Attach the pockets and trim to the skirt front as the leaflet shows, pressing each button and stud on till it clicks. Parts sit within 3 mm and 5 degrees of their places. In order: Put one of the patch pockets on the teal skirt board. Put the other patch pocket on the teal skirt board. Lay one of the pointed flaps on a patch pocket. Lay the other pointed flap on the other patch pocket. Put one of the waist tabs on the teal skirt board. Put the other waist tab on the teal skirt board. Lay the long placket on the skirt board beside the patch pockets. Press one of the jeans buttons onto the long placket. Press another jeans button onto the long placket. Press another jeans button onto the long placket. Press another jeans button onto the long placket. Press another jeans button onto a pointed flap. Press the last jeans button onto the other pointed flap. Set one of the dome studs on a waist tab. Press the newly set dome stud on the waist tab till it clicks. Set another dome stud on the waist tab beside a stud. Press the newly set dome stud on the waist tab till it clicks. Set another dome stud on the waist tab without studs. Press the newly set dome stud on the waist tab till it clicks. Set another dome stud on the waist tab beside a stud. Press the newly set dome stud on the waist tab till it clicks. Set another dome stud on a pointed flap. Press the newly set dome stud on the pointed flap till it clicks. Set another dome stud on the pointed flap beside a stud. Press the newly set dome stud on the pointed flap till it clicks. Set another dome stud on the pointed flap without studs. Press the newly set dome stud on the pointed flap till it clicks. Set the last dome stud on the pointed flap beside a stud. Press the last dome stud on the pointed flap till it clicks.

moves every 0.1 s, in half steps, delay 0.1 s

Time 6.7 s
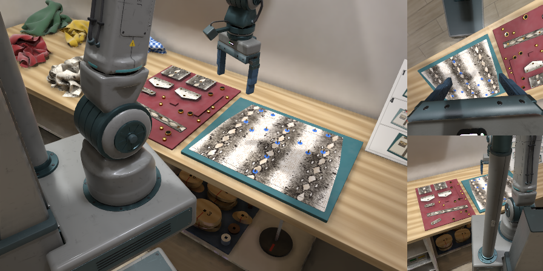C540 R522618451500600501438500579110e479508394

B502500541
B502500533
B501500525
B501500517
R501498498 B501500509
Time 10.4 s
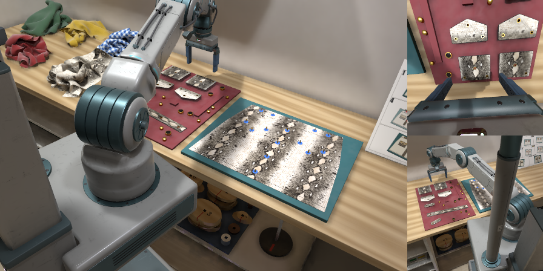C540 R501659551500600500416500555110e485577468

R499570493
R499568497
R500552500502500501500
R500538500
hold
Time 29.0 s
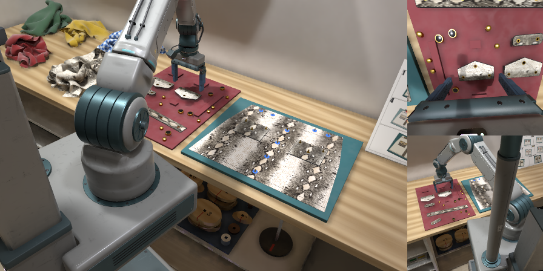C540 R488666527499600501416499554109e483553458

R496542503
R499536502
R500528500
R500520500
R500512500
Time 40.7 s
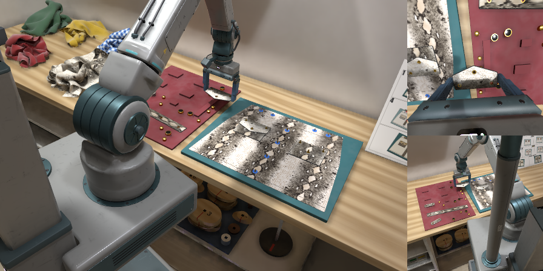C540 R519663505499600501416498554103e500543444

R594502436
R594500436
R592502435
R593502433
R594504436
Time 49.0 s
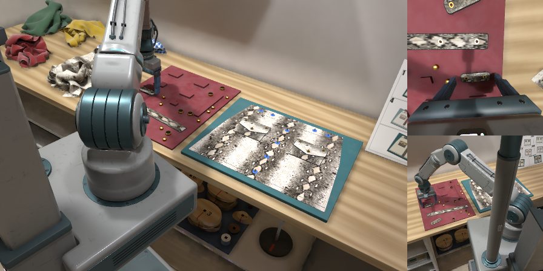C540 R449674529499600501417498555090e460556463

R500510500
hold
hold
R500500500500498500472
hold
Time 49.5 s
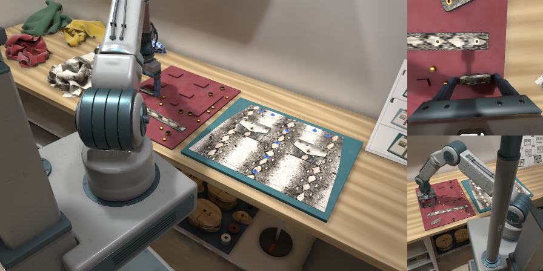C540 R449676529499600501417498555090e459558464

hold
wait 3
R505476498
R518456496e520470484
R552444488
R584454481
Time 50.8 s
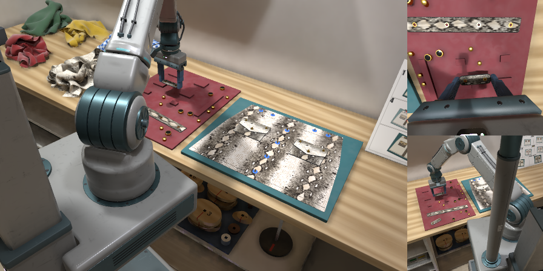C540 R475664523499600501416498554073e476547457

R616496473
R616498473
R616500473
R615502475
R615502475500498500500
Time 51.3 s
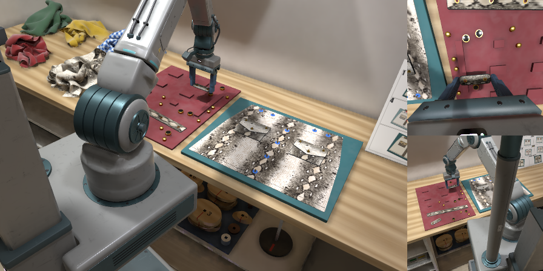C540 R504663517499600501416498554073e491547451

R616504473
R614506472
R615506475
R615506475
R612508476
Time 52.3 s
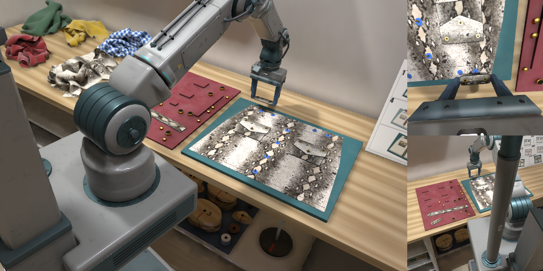C540 R558666505499600501415499553073e519560443

R515502497
hold
hold
hold
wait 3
R493510492499502502500
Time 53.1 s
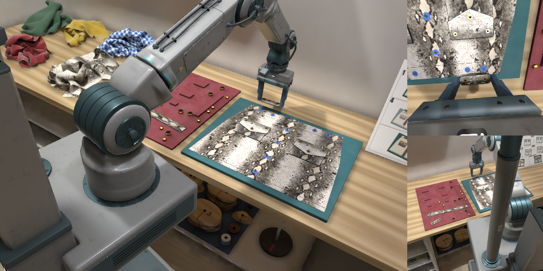C540 R563667504500600501415499553073e521562442

R487522486
R487532486502502501500
R495530493
R499526497
R500520500
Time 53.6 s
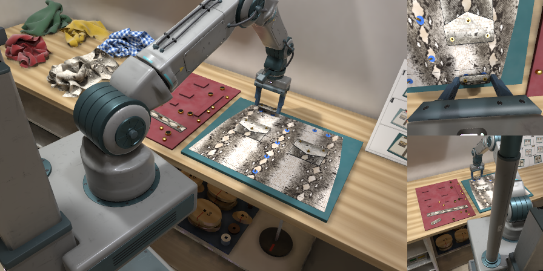C540 R561672502499600502416498554073e521563442

R500518500
R500516500
hold
R500502500
hold
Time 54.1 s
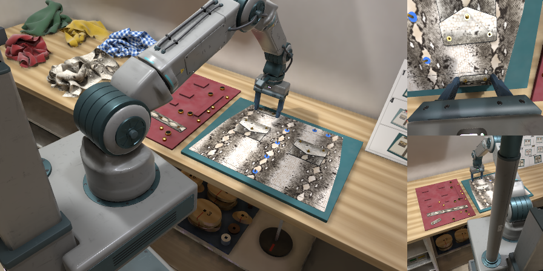C540 R561676502499600502416499554073e522565443

hold
R500502500500500500510
hold
hold
hold
R494490499
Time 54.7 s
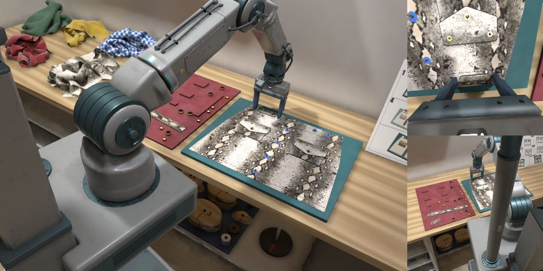C540 R561676502499600502416499554083e522565443

R485470498
R460454498500506500500
R424454496500516500500
R396464494500526500460
R384474494500532500460
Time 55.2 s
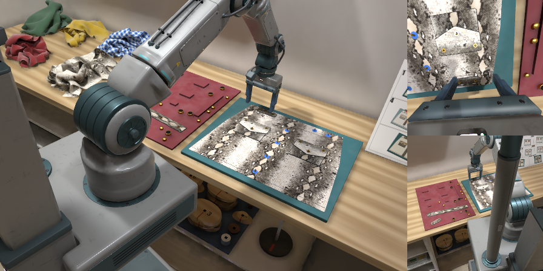C540 R550668501500600502420499560083e517556442

R380484493499536502466
R380490493499538502500
R380492493499540502500
R382494493500540500500
R382496493500540500500
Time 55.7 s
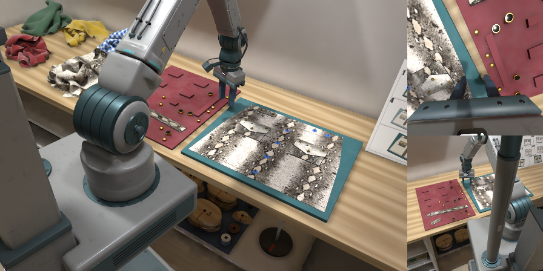C540 R520665499499600501443498582041e498542444

R381498495500540500500
R384498494499540502500
R384500494499540502500
R384500494500540500500
R382502493500542500500
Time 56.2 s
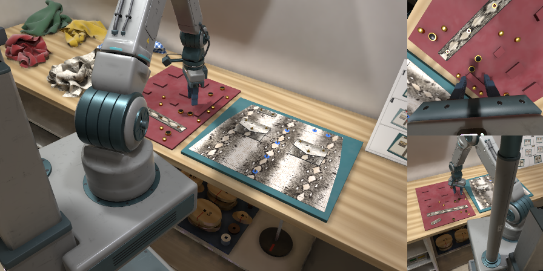C540 R491665498499600501475499597041e478536447

R381502495500540500500e424492501
R381504495499540502500e424494501
R379504494499538502500e419498498
R379506494500538500500
R380508493500536500500
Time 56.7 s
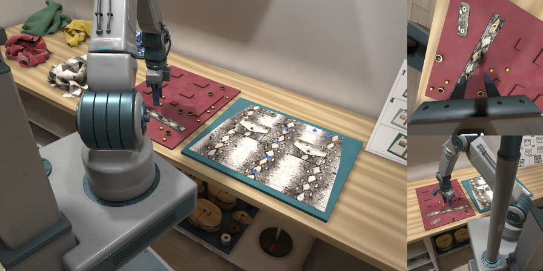C540 R460666496498600501509500600041e458534447

R384508494500534500500
R395508496500526500500
R408508497
R434508495
R456506496
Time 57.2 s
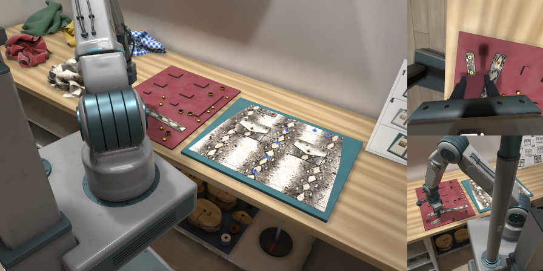C540 R434668495499600500530500595041e437536445

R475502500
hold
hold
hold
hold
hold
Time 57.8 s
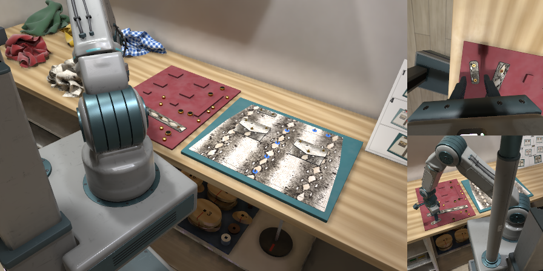C540 R429669494499600500530500595041e434537445

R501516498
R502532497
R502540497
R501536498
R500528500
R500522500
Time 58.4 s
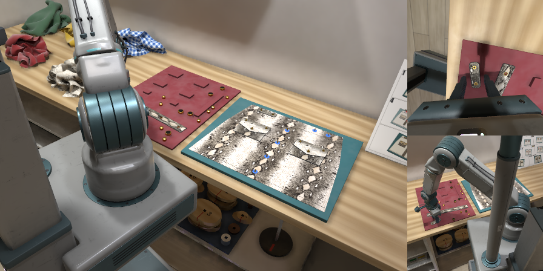C540 R430675494499600500530500595041e433541448

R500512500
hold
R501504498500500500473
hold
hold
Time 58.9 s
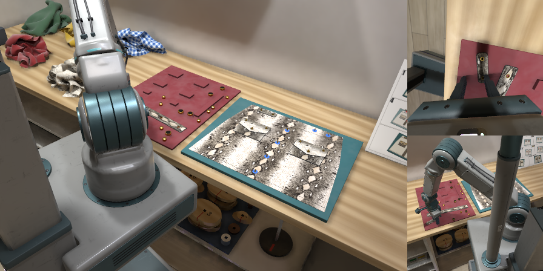C540 R430678494499600501530499595036e433543450

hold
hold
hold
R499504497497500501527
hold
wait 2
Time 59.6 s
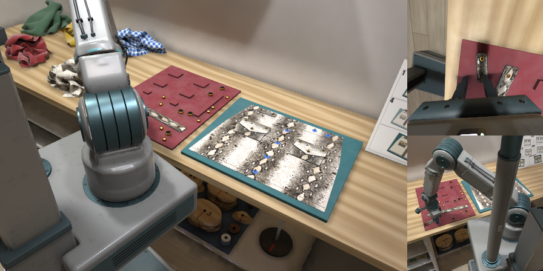C540 R429678494498600500530500595040e433543450

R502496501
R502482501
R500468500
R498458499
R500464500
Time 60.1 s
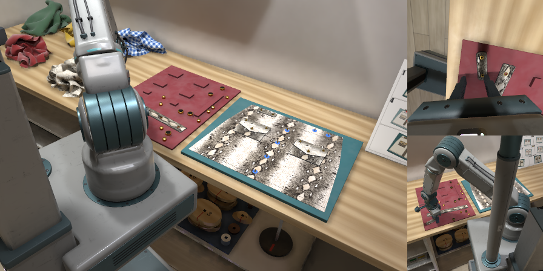C540 R429673494498600500530500595041e433541448

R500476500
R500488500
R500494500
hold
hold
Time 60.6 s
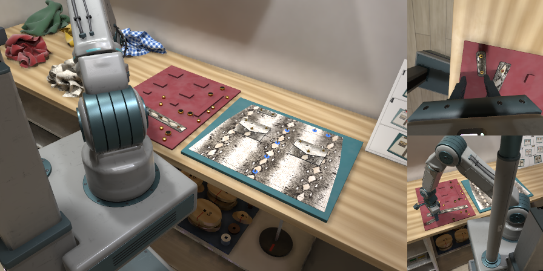C540 R430669494498600500530500595041e434537445

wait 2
R487506518
R476514535500502500500
R476530535
R486542522
R494540510
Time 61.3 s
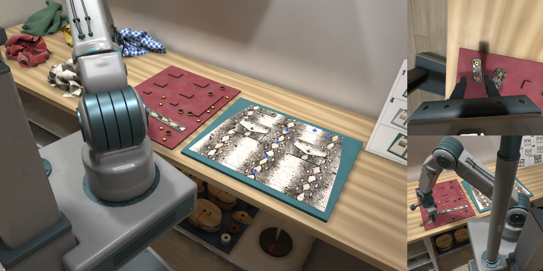C540 R426672499498600500531501595041e431542448

R498530503
R500514500
hold
hold
R502500501502500501472
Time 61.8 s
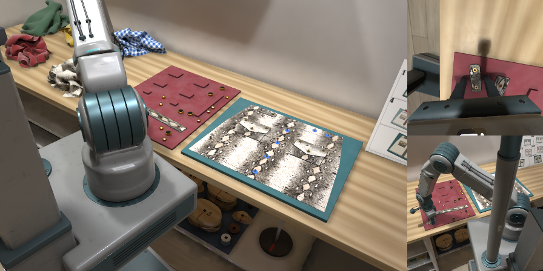C540 R425678500498600500531501595041e430547451

hold
hold
hold
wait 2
R508476498
R521454496500498500500
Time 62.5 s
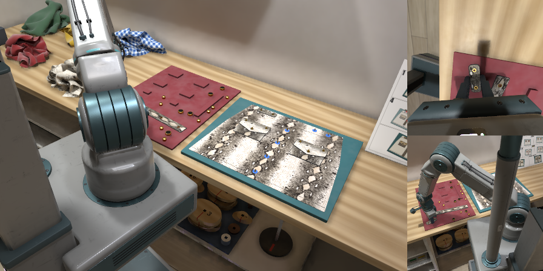C540 R425678500498600501531500595023e431546451

R553444491500488500500
R586454486498476499500
R610466484498462499500
R617474483500452500500
R618482481500444500500
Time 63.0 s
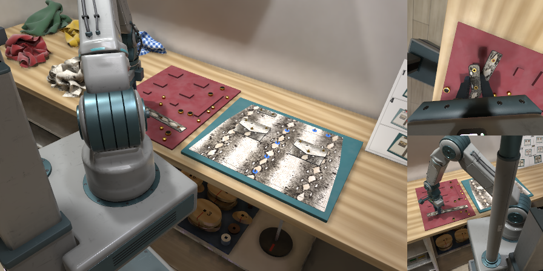C540 R444667498498600501512500599023e442537447

R618488481500442500500
R618492481500440500500
R618492481500438500500
R618494481500436500500
R618496481500434500500
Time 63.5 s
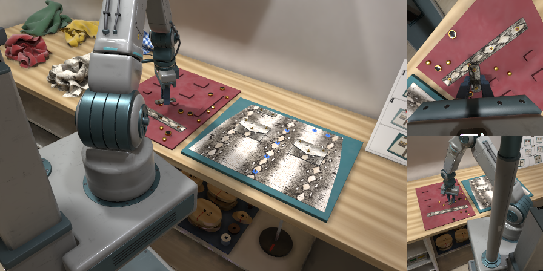C540 R474664493498600501461498592023e466532445

R618498481501434498500
R618498481501434498500
R618498481500432500500
R620500482498432499500
R620500482498432499500
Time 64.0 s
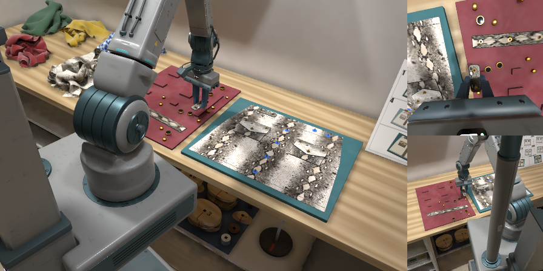C540 R503663489498600501416498555023e489533439

R617502483501432498500
R618502481500432500500e592526458
R618502481500432500500
R618502481500432500500
R617504483503432499500
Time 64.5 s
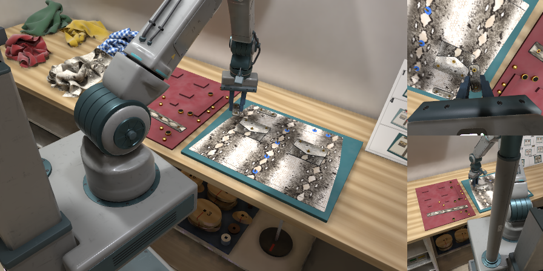C540 R534663485499600501400499499023e512539430

R617504483503434499500
R619506484500436500500
R617506483500438500500
R617506483501440498500
R617506483501442498500
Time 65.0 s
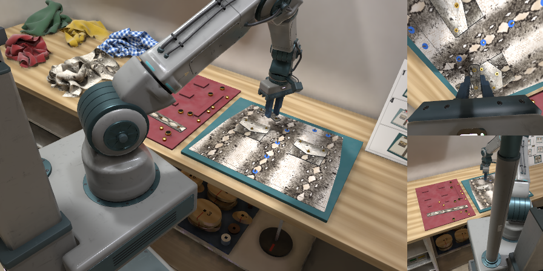C540 R563664481499600501416500446023e530550420

R616506485501444498500
R615508487500450500500
R612508485501460498500
R596508488501476498500
R579508489
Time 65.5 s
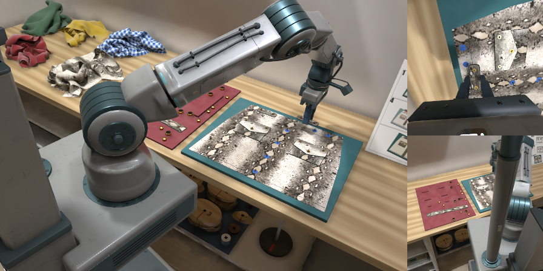C540 R593666476499600502445501417023e543567414

R554504494
R534502496
R514500499
hold
hold
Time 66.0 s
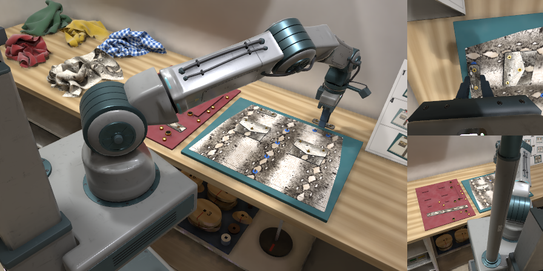C540 R603667475500600502446501416023e545577415

hold
R500500500
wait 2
R503518499
R505534498
R504540500
R502530501
R500522500
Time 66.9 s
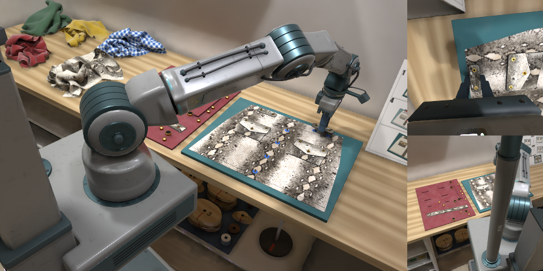C540 R604672475500600502446501416023e546581416

R500520500
hold
hold
hold
R500502500500500500511
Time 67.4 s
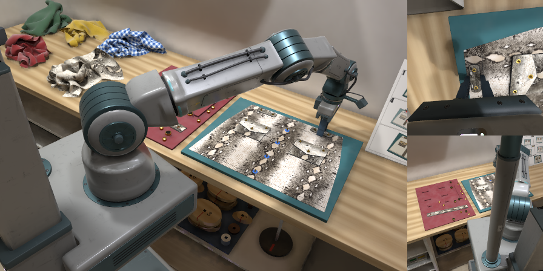C540 R604676475500600502446501416023e546584417

hold
hold
hold
R496490500
R491468500
R471448502
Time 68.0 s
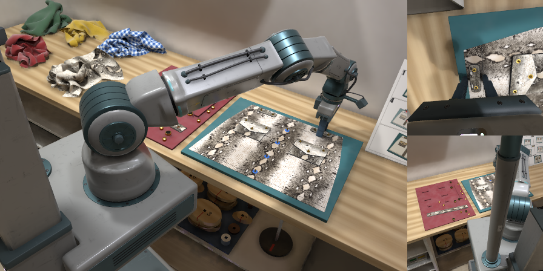C540 R603676475500600502446501416034e546583417

R441442508
R412450510500502500516
R396460513
R392472513499502502500e468424491
R388480515499502502500
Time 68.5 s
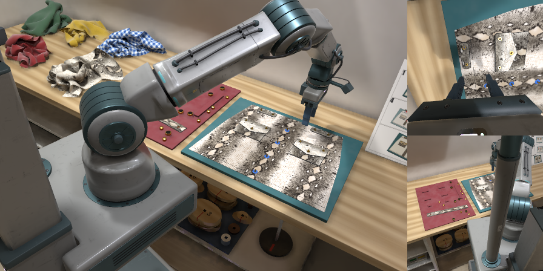C540 R588664477501600502446502416050e541564414

R388486515499502502500
R386488514499502502500
R386490514501504503500
R386492514
R386494514500502500500
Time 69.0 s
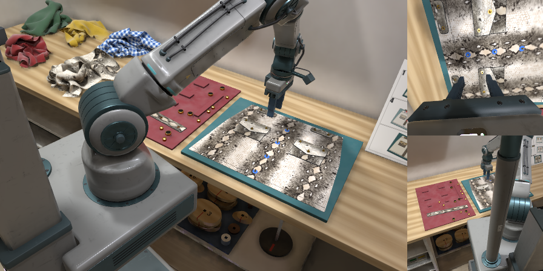C540 R559660481500600501444501417050e532549416

R387496517500502500500
R388498515499504502500
R388500515
R386500514499502502500
R386500516500502500500
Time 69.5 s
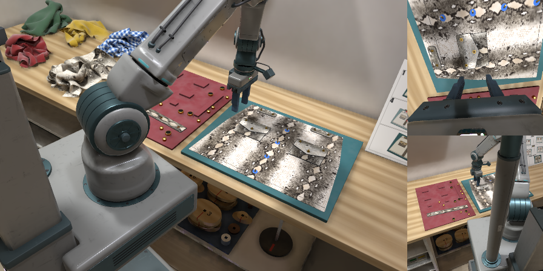C540 R531659485499600501442500419050e520539422

R386500516
R388502515500502500500
R388502515
R388504515499502502500
R386504516501502503500
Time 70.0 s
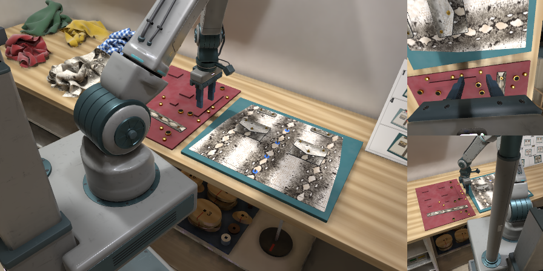C540 R502660488500600501441500420050e506534431

R387506517500504500500
R388506515
R391508515500502500500e448506535
R404508512e457508528
R421508511e460508526
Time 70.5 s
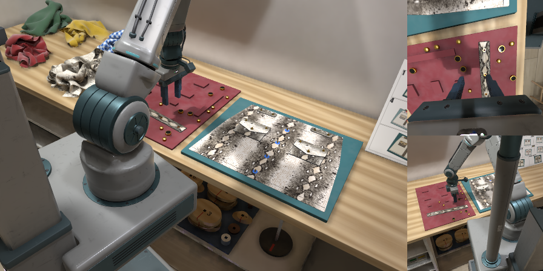C540 R473661492499600501439500421050e491534440

R440506510
R459504507
R480502503
R491500500
R498500499
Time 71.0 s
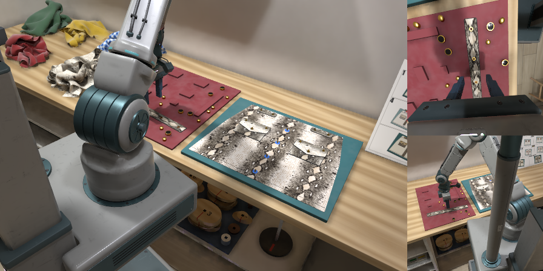C540 R459663494499600501439500421050e483535445

hold
hold
hold
R501524503
R500548504
R501564503
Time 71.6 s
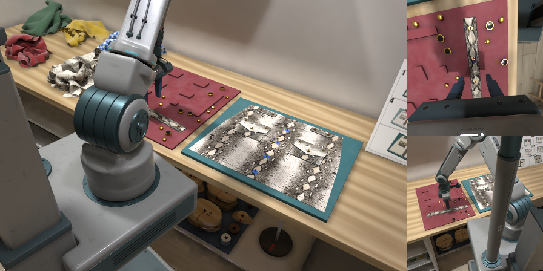C540 R459664494499600501439500421050e483536445

R500558500
R501546498
R500532500
R500516500
R500504500
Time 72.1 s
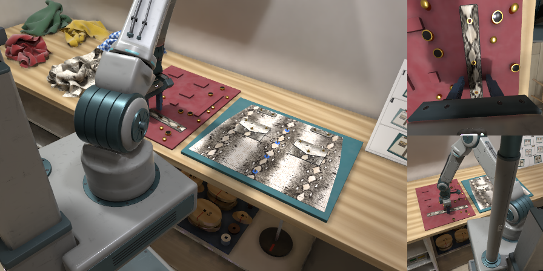C540 R459677495498600501439500421050e482544453

R500500500
R500500500500500500472
hold
hold
hold
